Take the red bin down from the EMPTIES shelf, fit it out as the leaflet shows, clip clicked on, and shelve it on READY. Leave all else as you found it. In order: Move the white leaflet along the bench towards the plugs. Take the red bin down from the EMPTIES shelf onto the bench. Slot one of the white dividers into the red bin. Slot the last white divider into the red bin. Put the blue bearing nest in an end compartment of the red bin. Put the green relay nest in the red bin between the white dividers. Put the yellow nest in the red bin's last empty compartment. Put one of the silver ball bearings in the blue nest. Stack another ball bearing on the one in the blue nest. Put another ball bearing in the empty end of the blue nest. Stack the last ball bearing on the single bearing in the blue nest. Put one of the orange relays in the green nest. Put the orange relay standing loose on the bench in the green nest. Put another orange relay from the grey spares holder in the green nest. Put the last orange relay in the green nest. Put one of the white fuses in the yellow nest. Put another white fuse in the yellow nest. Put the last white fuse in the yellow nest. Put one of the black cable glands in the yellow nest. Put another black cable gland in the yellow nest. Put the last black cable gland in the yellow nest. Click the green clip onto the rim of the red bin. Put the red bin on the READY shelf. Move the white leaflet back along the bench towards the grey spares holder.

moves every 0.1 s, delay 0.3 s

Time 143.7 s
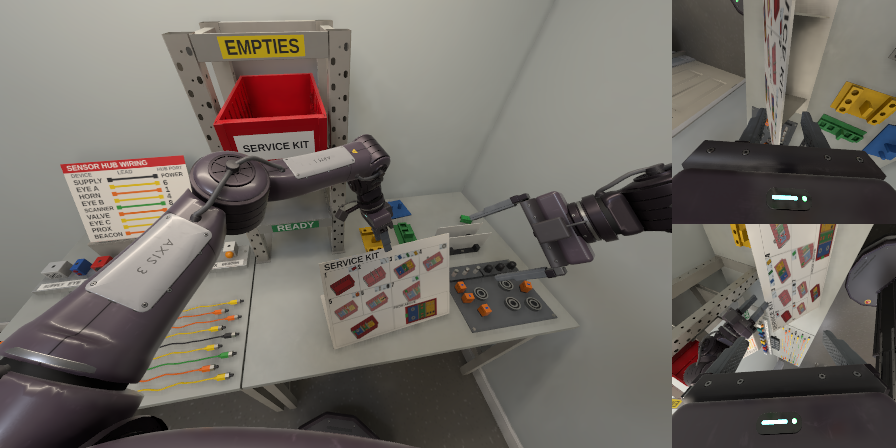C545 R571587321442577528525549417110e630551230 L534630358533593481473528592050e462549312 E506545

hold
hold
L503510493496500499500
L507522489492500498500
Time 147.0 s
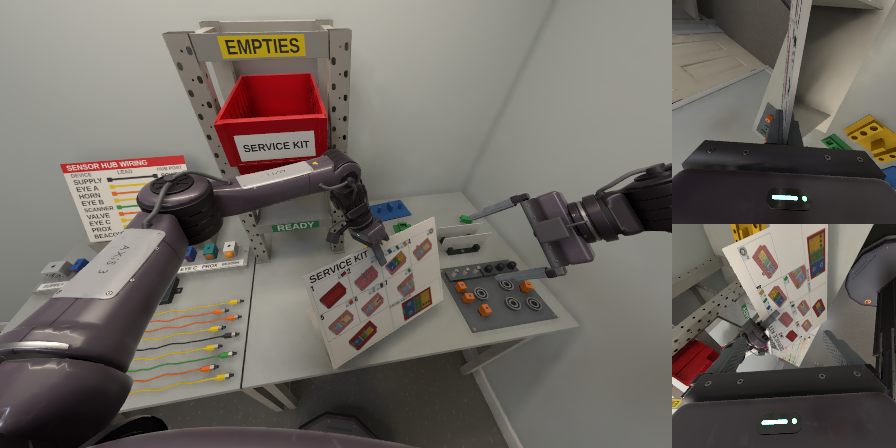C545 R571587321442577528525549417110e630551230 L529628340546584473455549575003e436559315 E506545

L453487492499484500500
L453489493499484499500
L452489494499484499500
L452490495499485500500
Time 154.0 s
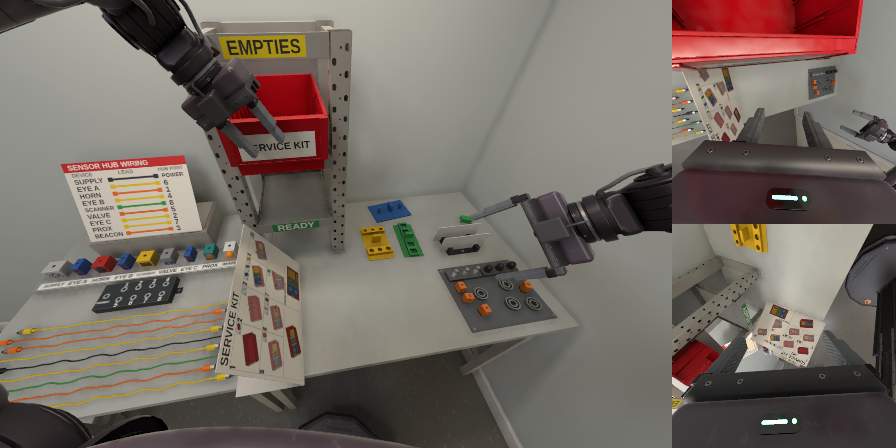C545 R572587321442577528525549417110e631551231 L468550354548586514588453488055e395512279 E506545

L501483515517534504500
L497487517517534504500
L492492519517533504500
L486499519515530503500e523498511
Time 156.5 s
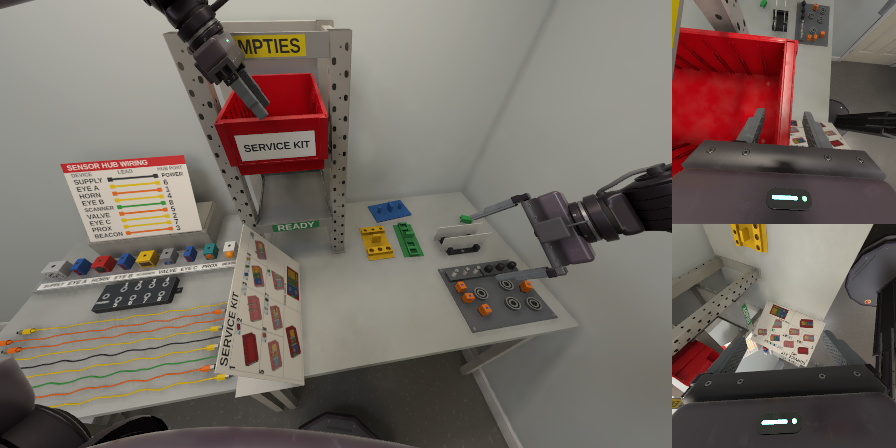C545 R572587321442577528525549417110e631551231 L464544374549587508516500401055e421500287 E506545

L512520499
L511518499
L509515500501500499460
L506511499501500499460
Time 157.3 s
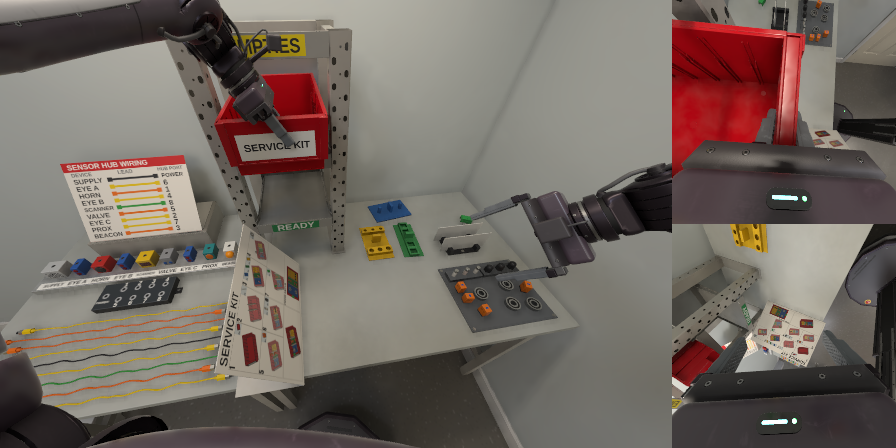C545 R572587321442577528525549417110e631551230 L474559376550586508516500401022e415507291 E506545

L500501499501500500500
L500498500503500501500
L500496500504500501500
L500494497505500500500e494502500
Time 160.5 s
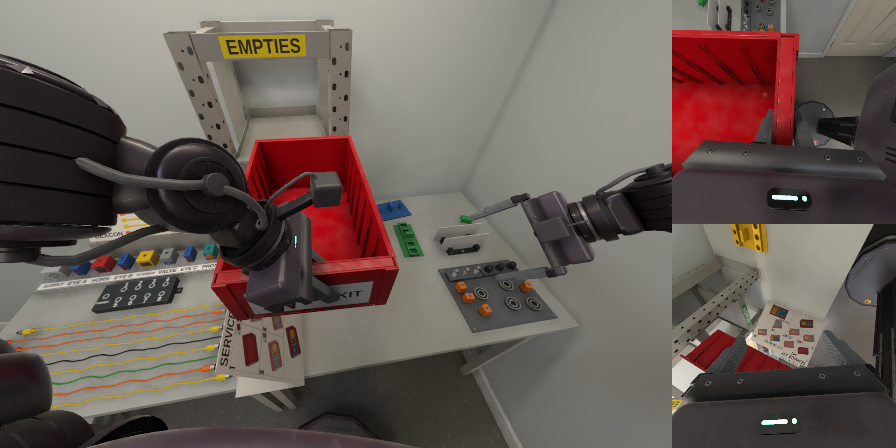C545 R572587321442577528525549417110e631551230 L499575292550586510508506401023e392535291 E506545

L524534495504506501500e520503516
L526538495503505501500e519497514
L525538496504504500500e523504516
L523538496504504500500e525512517
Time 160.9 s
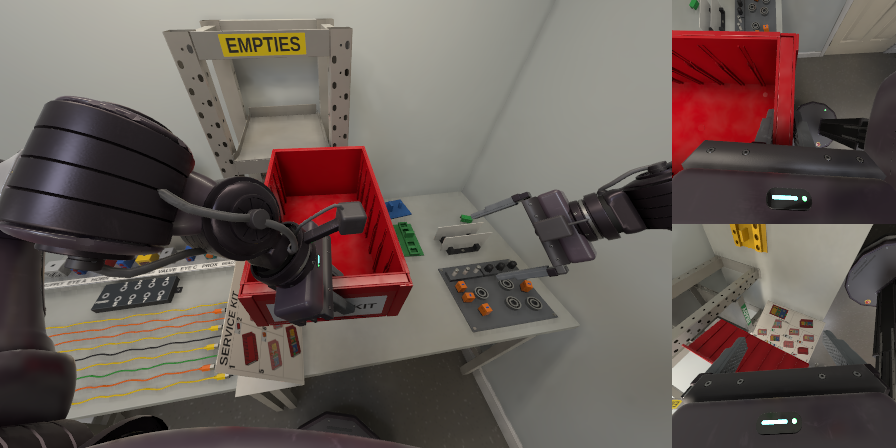C545 R572586321442577528525549417110e631550231 L506584291550586508503508400023e401543301 E506545

L521539496504504501500e525519514
Re500500503 L518541497504504501500e523527512
L516541498504503501500
L514542498504502500500
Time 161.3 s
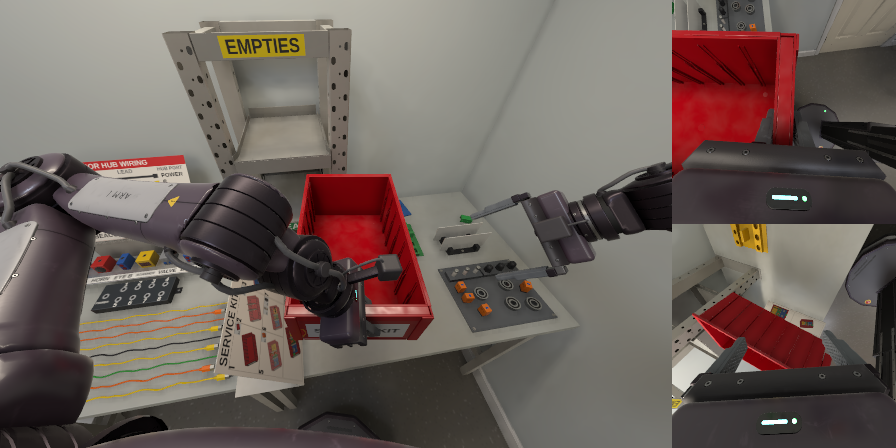C545 R571586321442576528525549417110e630550230 L517603290551586504496507400023e411546307 E506545

L510544498504502500500
L507544498504502500500
L504544499
L501543500
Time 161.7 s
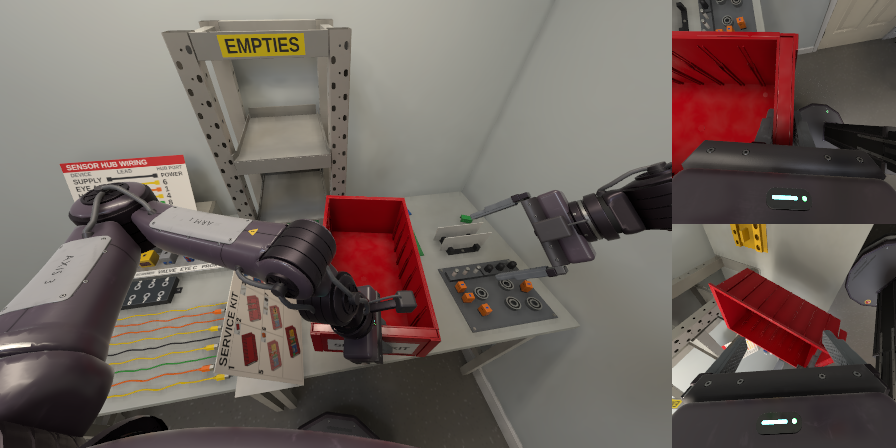C545 R571586321442577528525549417110e630550230 L525622289551586502491508401024e420560311 E506545

L499543500
L498543500
L498543500503500500500
L498543501
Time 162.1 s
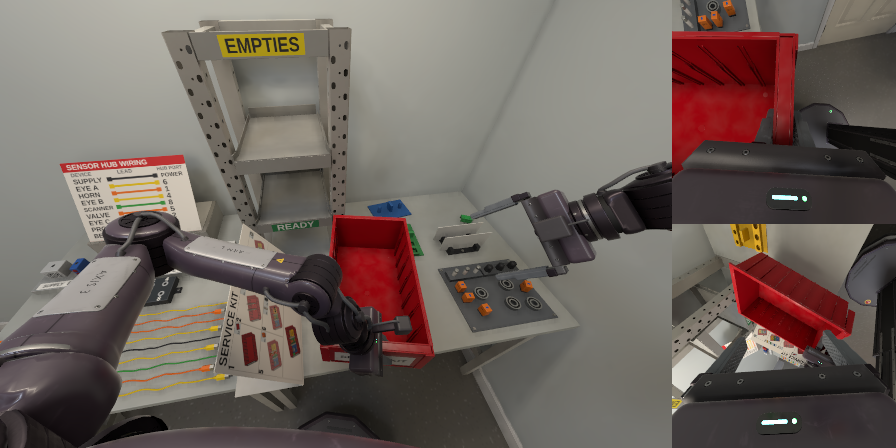C545 R571586321442577528525549417110e630550230 L528643288551586501490508401024e421572310 E506545

L497540501
L497534500
L498526500503500500500
L498517500502500501500
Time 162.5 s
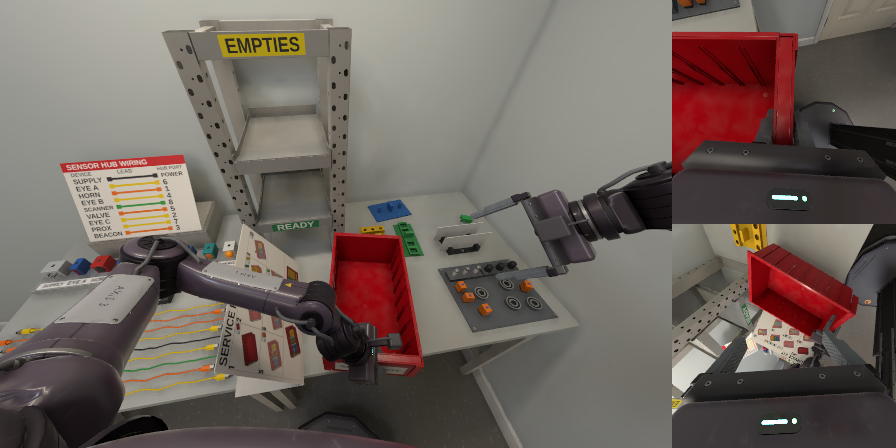C545 R571586321442577528525549417110e630550230 L528663288551586500489507401024e421583306 E506545

L498510501502500501500
L498508499502500500500
L498506498500500500500
L499502498
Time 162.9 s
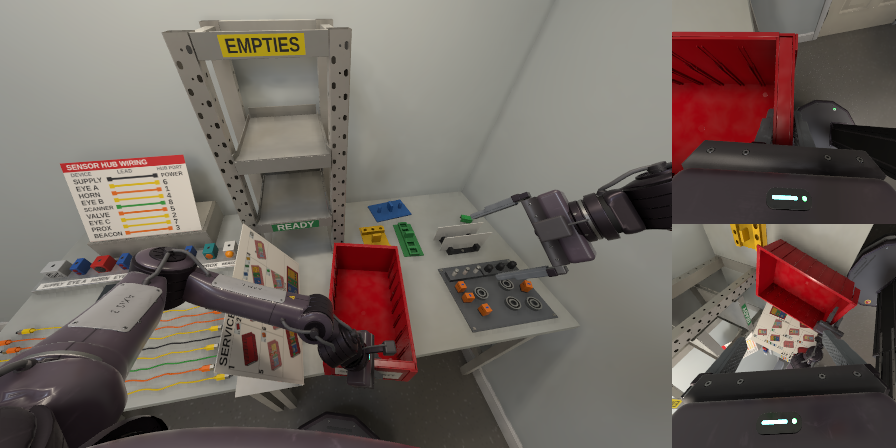C545 R571586321442577528525549417110e630550230 L528674289550587499489505401023e422588304 E506545

L499501499
hold
hold
L499502499498500500527
hold
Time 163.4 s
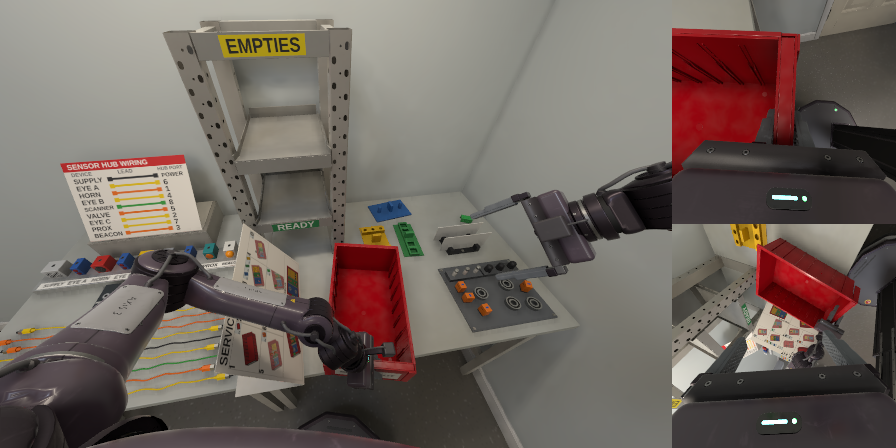C545 R571586321442577528525549417110e631550231 L528676289550586500490506401023e422590303 E506545

L499502499499501500500
hold
hold
hold
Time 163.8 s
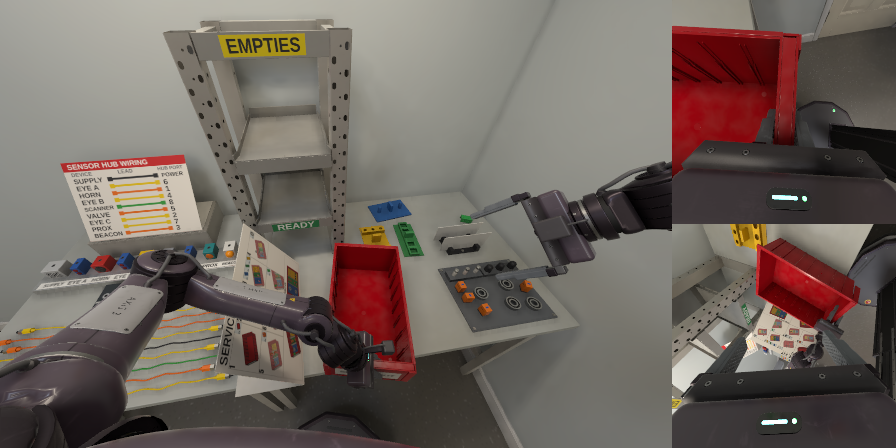C545 R571586321442577528525549417110e631550231 L528676289551586498491504401022e422590303 E506545

L496495500
L487480500
L480467500
L479461500
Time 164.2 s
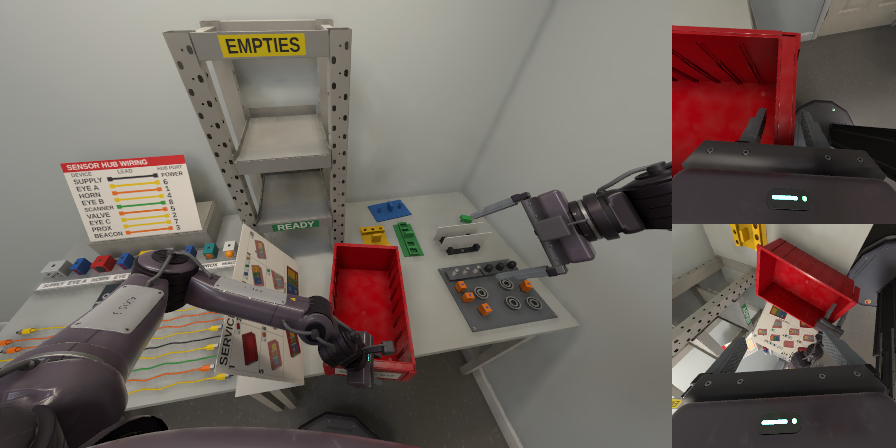C545 R571586321442576528525549417110e630550231 L527676289550587498490504401050e422589303 E506545

L484457501
L492453506
L495451514
L491453525e491466504
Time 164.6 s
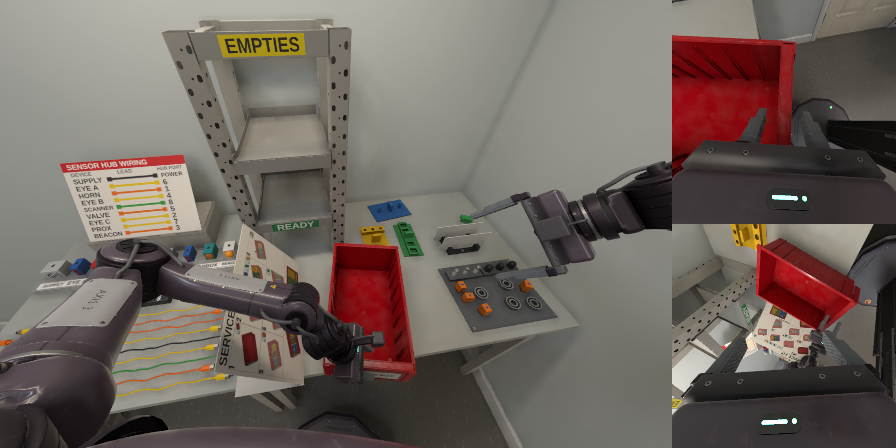C545 R571586321442577528525549417110e630550231 L520662289551586498490504401050e414582303 E506545

L483455532
L474457531
L466460528
L461462526
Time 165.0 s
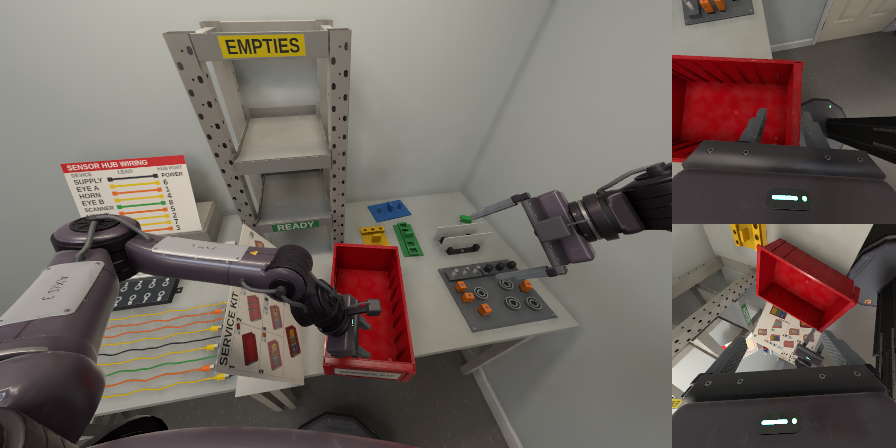C545 R571587321442576528525549417110e630550231 L516641298551586498490504401050e408570305 E506545

L459463525
L458465523
L456466522
L455467521
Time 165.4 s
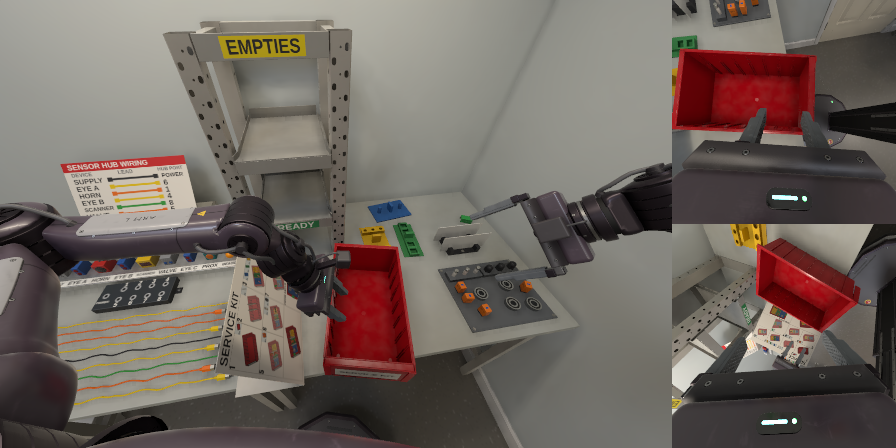C545 R571587321442577528525549417110e631550230 L501624310551586498490504401050e396558298 E506545

L453469520500500500500
L451469519502500499500
L451469517504499497500
L451470515505498496500
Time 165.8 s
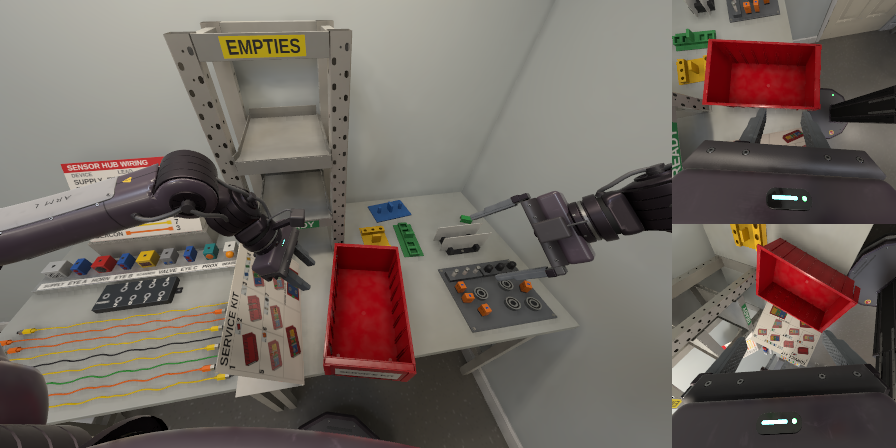C545 R572587321442576528525549417110e631550231 L482609320551586498490504401050e383552285 E506545

L451472513507498494500
L456475509508498493500
L464481503508498494500
L476488499506498495500
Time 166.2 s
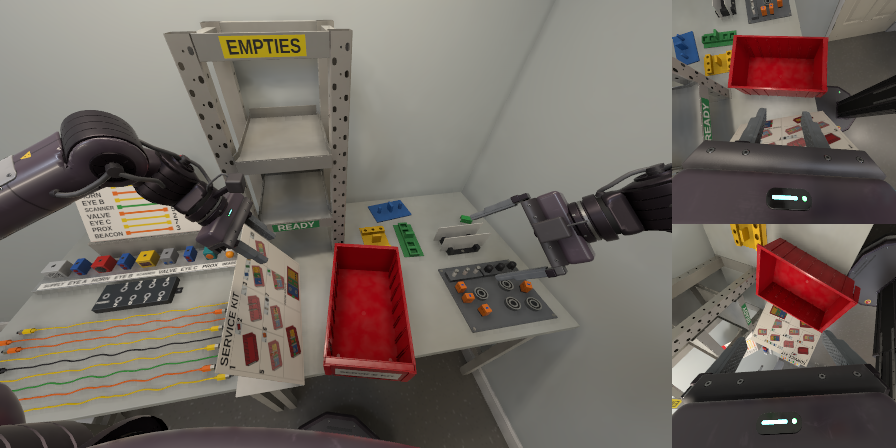C545 R572587321442576528525549417110e631550231 L461595328555583505492511401050e375550270 E506545

L488494497504499497500
L496497498
L500499499
hold
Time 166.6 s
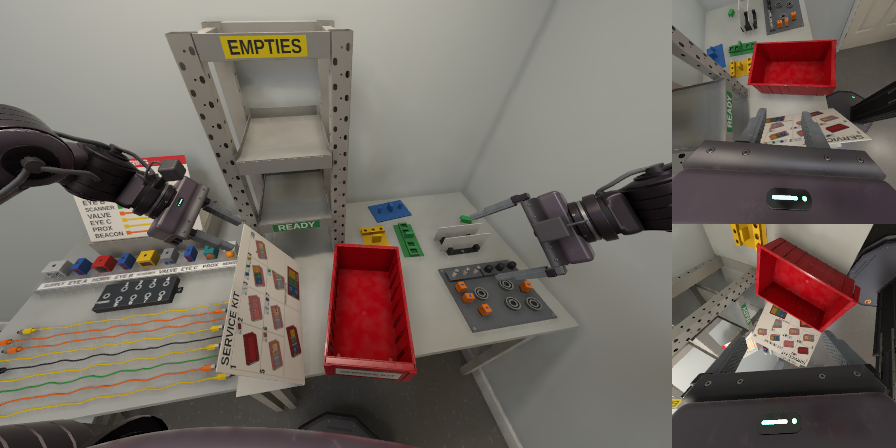C545 R572587321442577528525549417110e631550231 L447588330562577515497522402050e371552255 E506545

hold
hold
hold
hold
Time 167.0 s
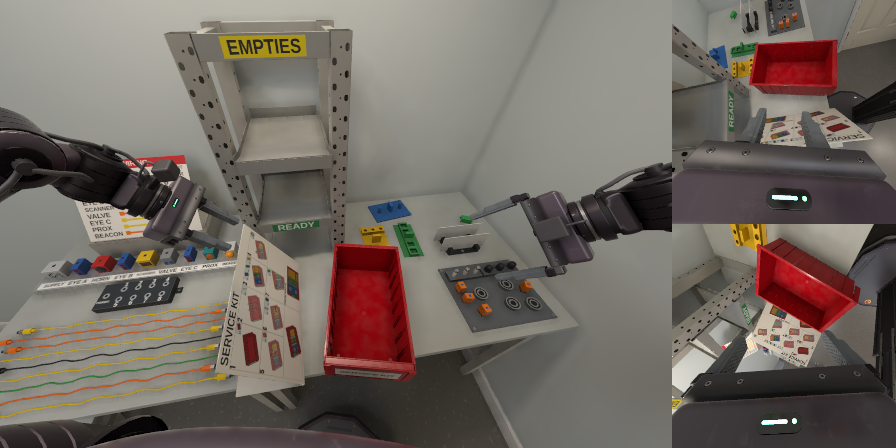C545 R572587322442577528525549417110e631550231 L446588329562577516497523403050e370552253 E506545

hold
hold
B500499502
B502492509
B504482519
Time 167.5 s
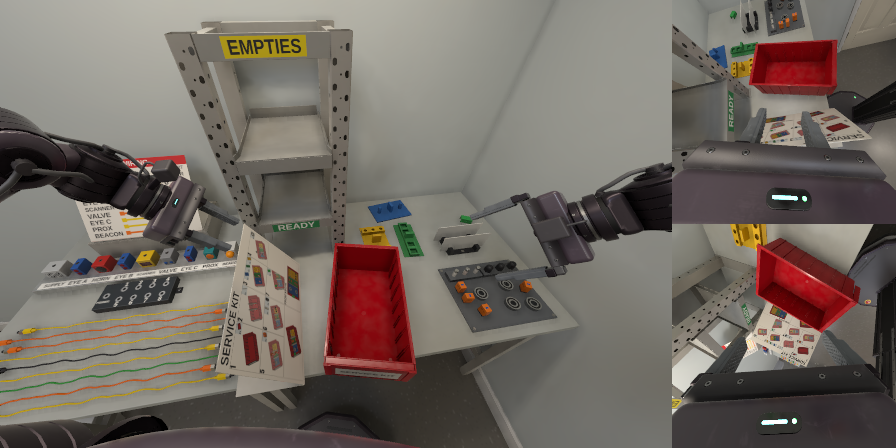C545 R572587321442577528525549417110e631550231 L446588329562577516497523403050e370552253 E506545

B507472531
L507498499 B509464540
B511456549
B513450555
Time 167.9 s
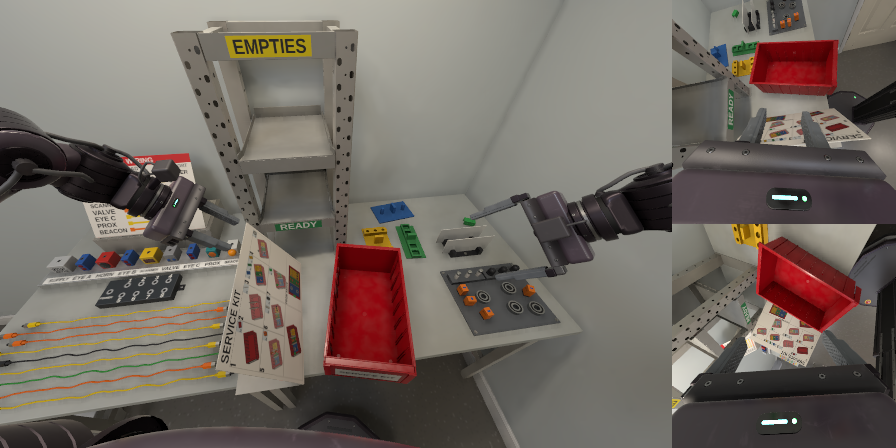C545 R572586322442577528525549417110e633550231 L447588329563576516497523403050e372552253 E506545

B515446560
B516445563
B516445563
B515446561
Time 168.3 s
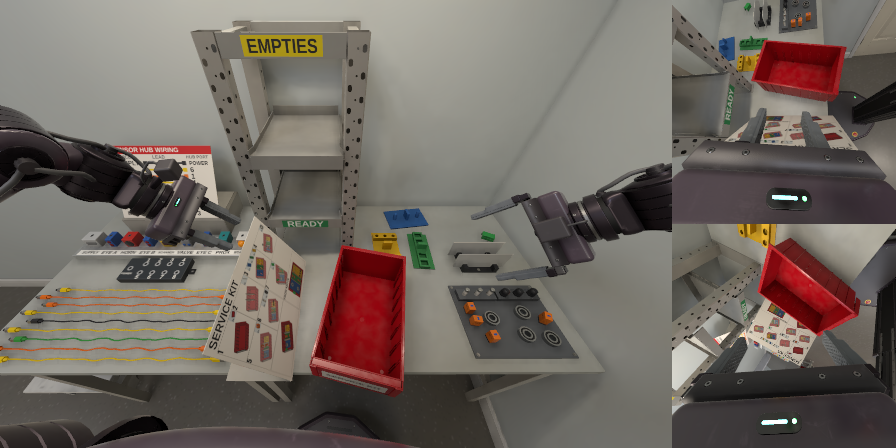C545 R572587322442577528525549417110e631550231 L447587330562577516496523403050e370552254 E506545

B514450556
B512455550
B510462542
B507470533
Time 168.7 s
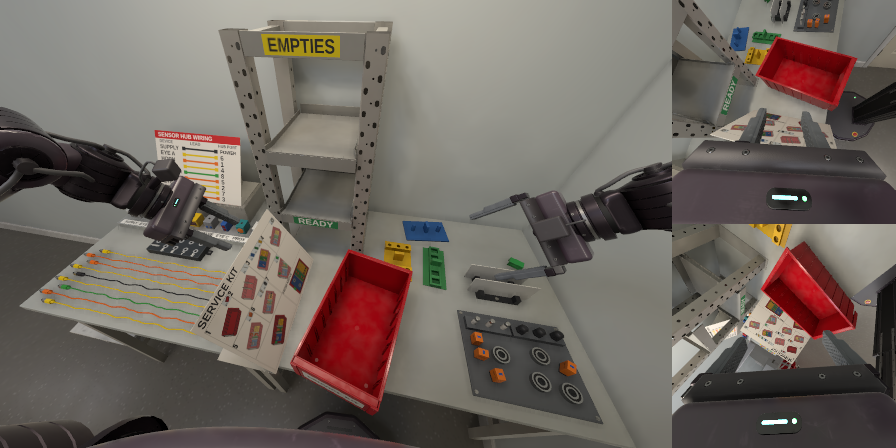C545 R572587322442577527525549417110e631550231 L446588330562577516497523403050e370552253 E506545

B505480523
B502490512
hold
hold
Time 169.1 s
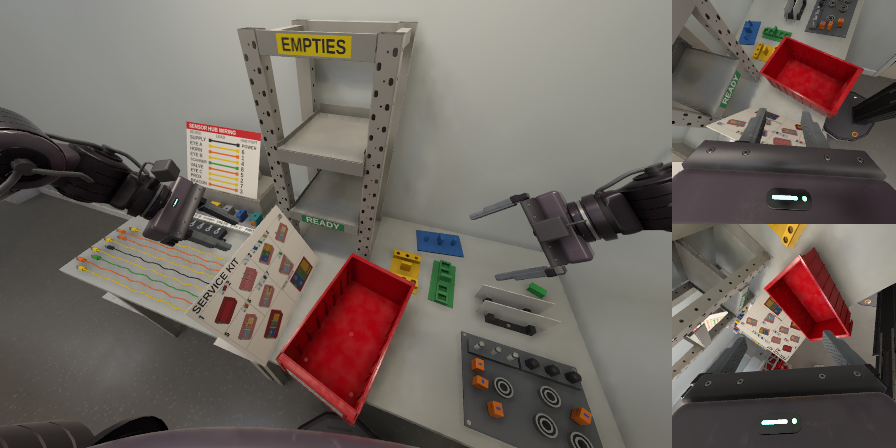C545 R571587321442576528525549417110e629550231 L446587329562577516496523403050e368552253 E506545

hold
hold
hold
hold
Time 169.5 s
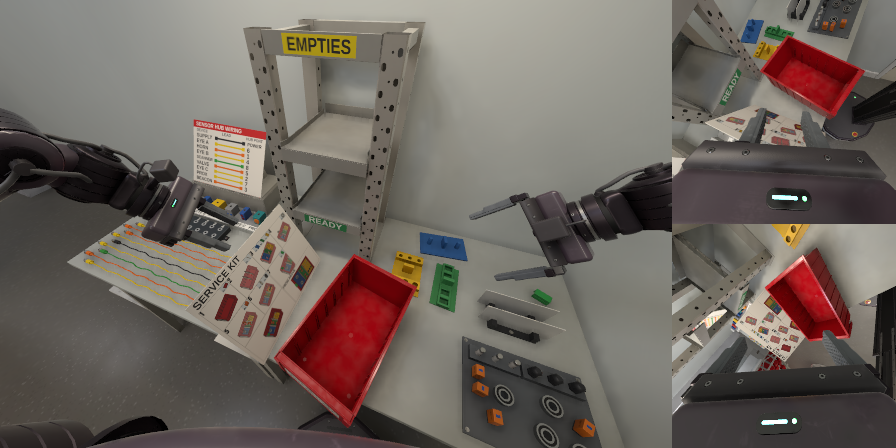C545 R571587321442577528525549417110e631550231 L446588329562577516497523403050e370552252 E506545

hold
hold
hold
R499500498 L499500498
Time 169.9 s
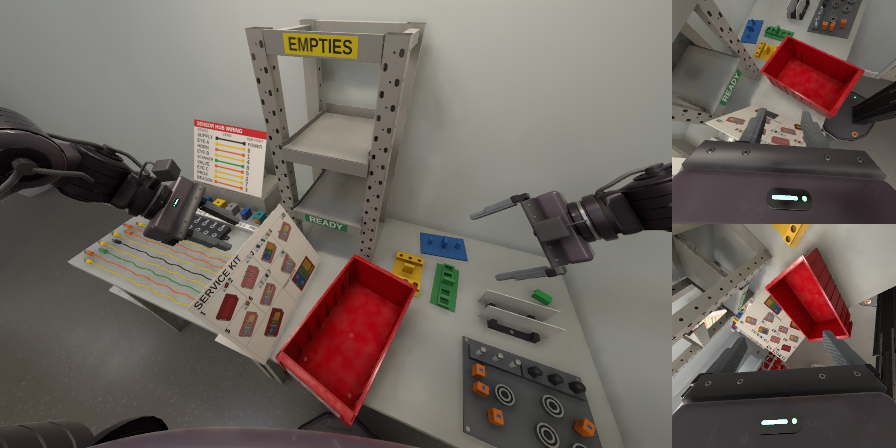C545 R572587322442577528525549417110e631550231 L446587329562577516496523403050e370552253 E506545

R500504499e500503502 L500504499e500504503
R500510499e500510503 L500510499e501510503
R500516499e500516503 L501516499e500516503
R500522499e500519501 L500521499e500519502
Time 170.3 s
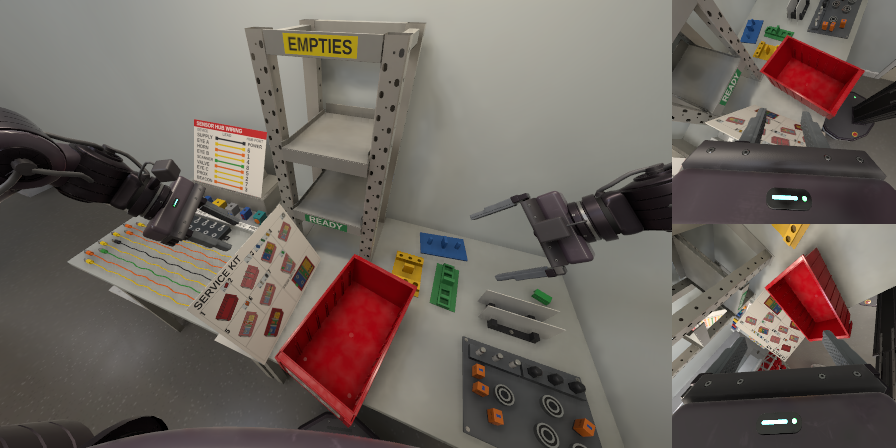C545 R572587321442577528525549417110e631550231 L446588329562577516497523403050e370552253 E506545

R500524499e500520501 L500524499e500520501
R500521498e500519501 L500522498e500520501
R500519498e500519502 L500520498e500520502
R500518499e500519503 L499519498e500520502
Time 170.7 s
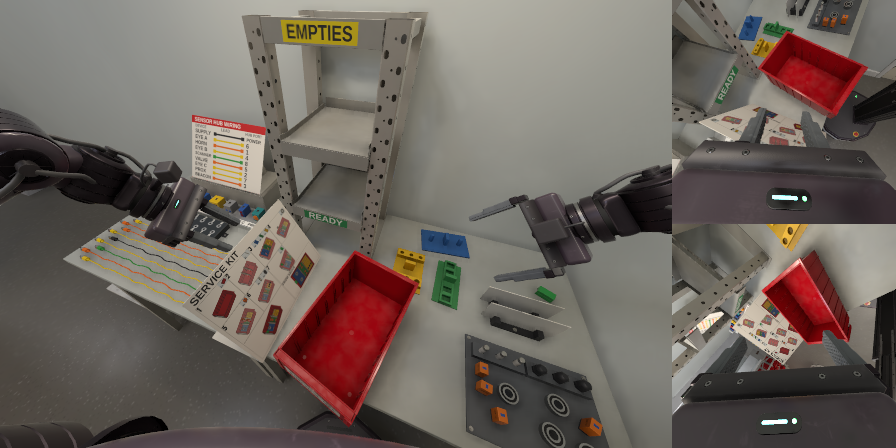C545 R572588322442577527525549416110e631550231 L446588329562577515496523403050e370552253 E506545

R500519499e500519503 L500518499e500520503
R499520499e500519502 L500520499e500520502
R500519499e500519502 L500520499e500520502
R500519499e500519502 L500519498e500520502
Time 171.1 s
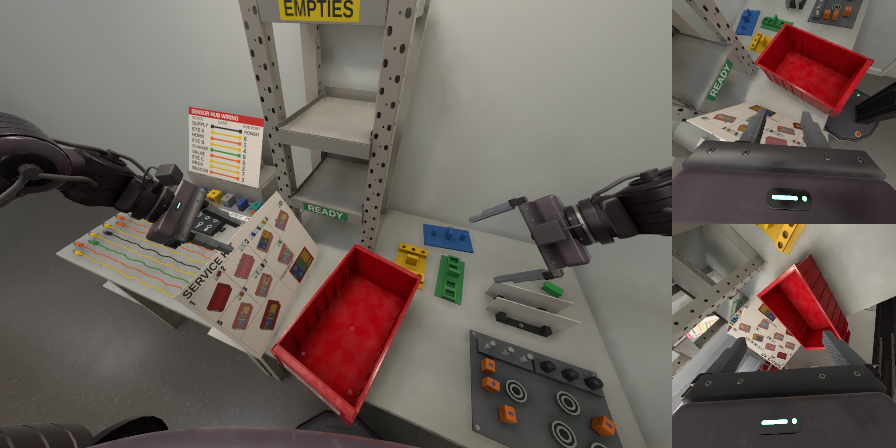C545 R572589322442577528525549417110e631550231 L446589329562577516496523403050e370552253 E506545

R500518498e500520502 L500518498e500520502
R500518498e500519502 L500519499e500520502
R500518499e500519502 L500518499e500520503
R499514499e500518503 L500514499e501519504
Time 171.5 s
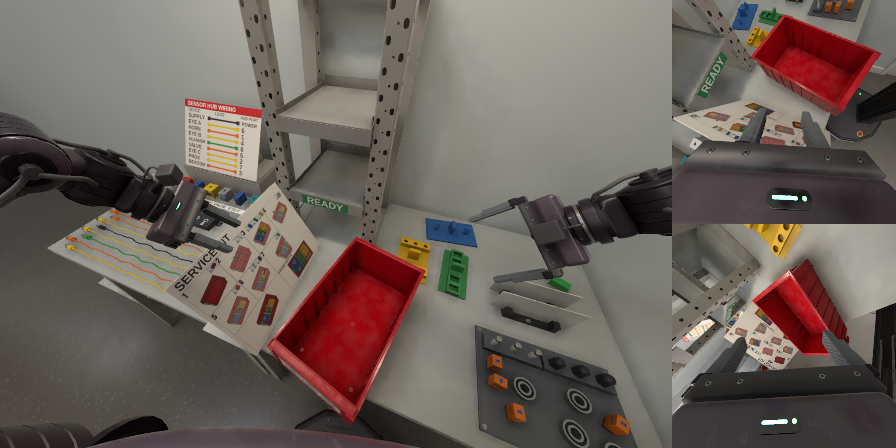C545 R572589322442577528525549417110e631550231 L447589329562577516497523403050e370552253 E506545

R500508499e500512503 L500507499e501513503
hold
hold
hold
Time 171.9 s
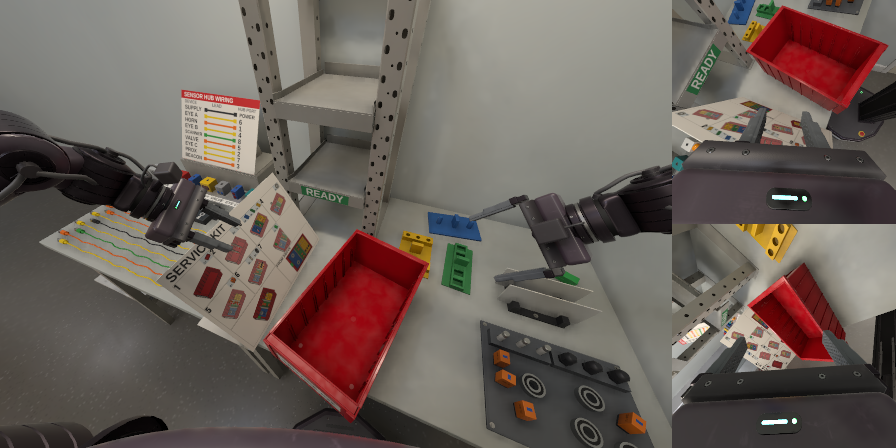C545 R572587322442577528525549417110e631550231 L447588329562577516496523403050e370552253 E506545

hold
hold
E491500
E467500
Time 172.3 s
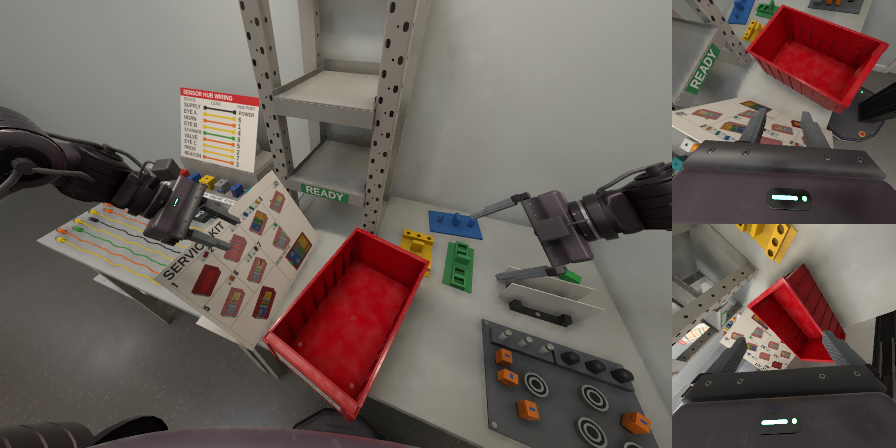C545 R572587322442577528525549417110e631550231 L447587329562577516497523403050e370552253 E506545

E435500
E409500
E401500
E415500
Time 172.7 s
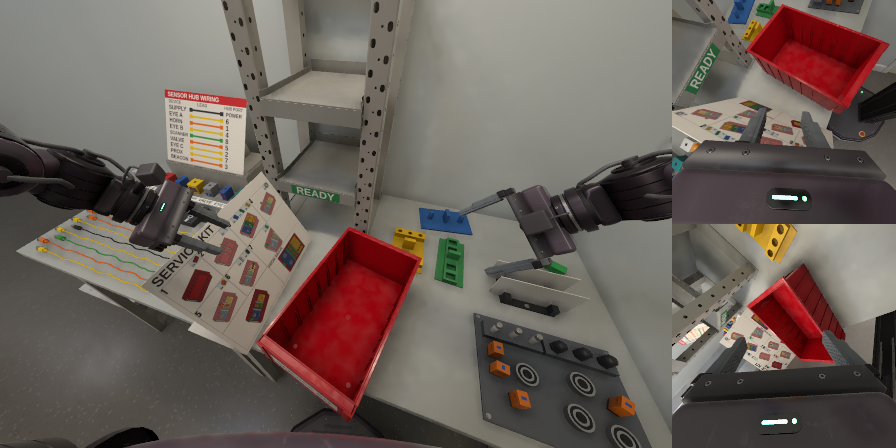C545 R565587327440577523531549419110e631550241 L439587325561577520504523403050e369552243 E502545

E446500
hold
hold
hold
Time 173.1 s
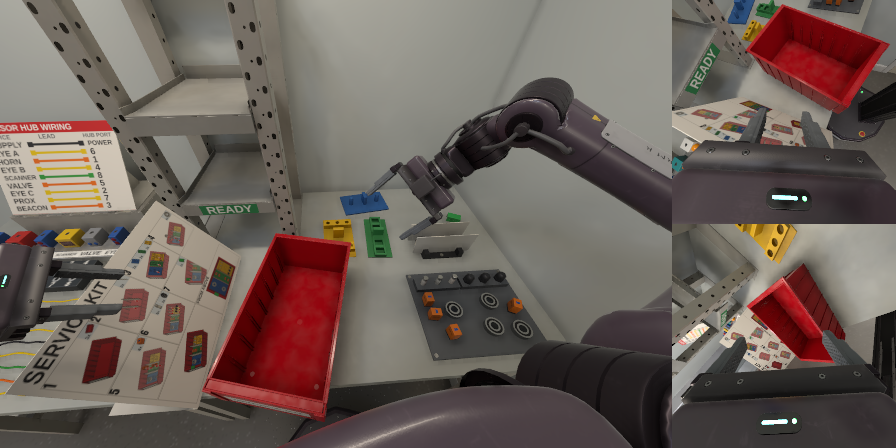C545 R523587345436577498560549437110e616550291 L408587294548577542541523412050e374552192 E479545

hold
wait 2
R520515512496507492460
R539531526492514484460
R546536531491514483460
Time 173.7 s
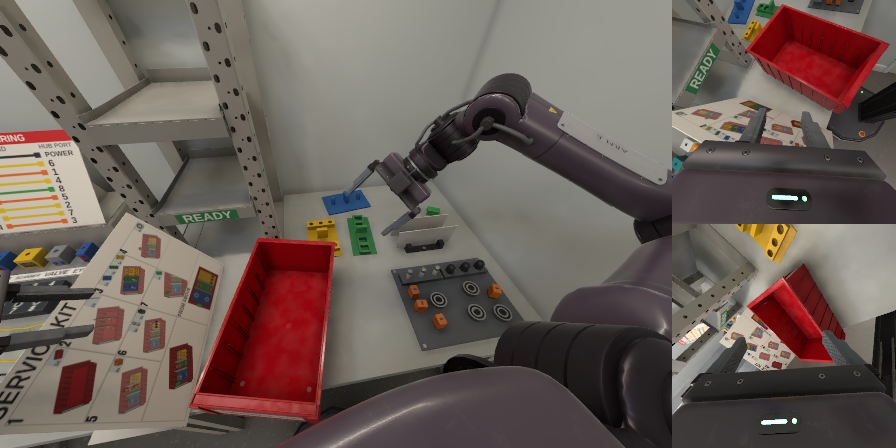C545 R516587346436577494564549441110e613550297 L404587289546577545546523414050e376552185 E476545

R547536531493513484500
R546536531495514485460
R546535530496514485460
R547534530497513485460e488493514
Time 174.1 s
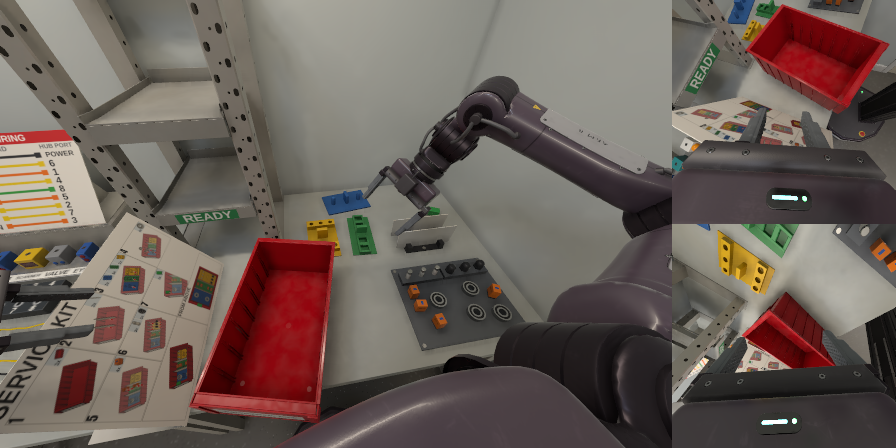C545 R529597355450586495561532427107e610549301 L404587289546577545546523414050e376552185 E476545

R547535530497514486472e485491516
R546534532498515486500e482492518
R546534531499515485500
R541529528500513486500
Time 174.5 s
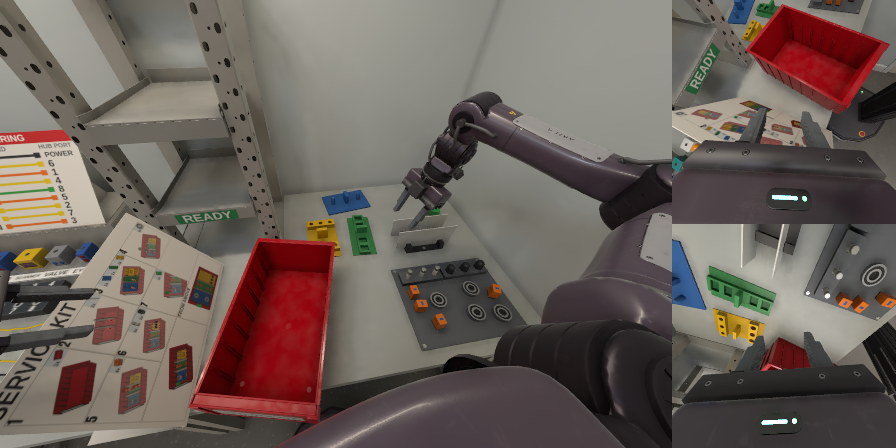C545 R550614369469595497549513414049e606548306 L404587289546577545546523414050e376552184 E476545

R534524522500512488500
R524517515501510490500
R515510509501507492500
R508504504501504495500
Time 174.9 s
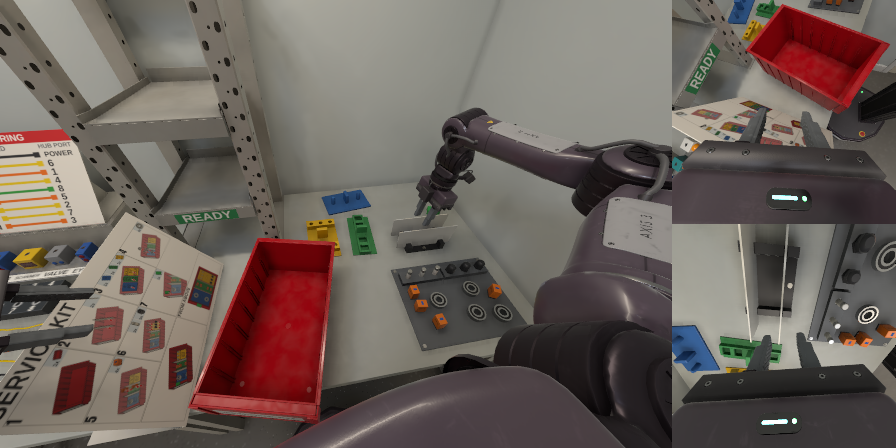C545 R569628382488599498531502405036e598546314 L404587289546577545546523414050e376552184 E476545

R503501501501502498500
hold
hold
hold
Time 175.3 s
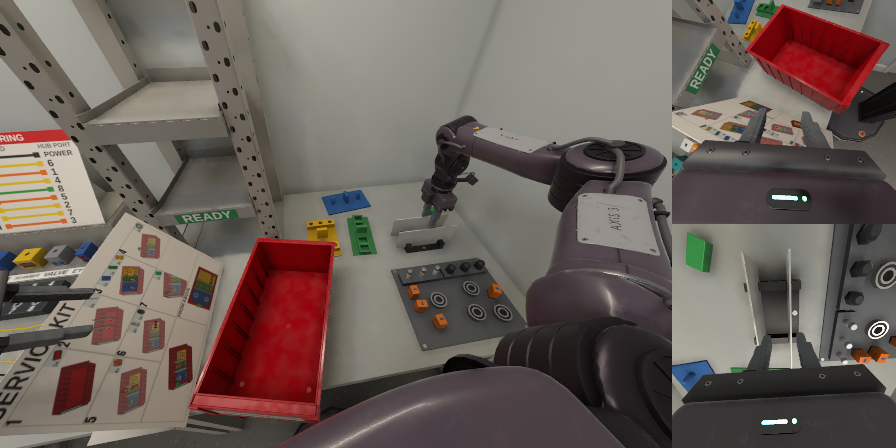C545 R577633388500600499521499402036e593547318 L404587289546577545546523414050e376552184 E476545

R504514494500502500500
R507528490501503500500
R506531491501502500500
R502526496
R500521498
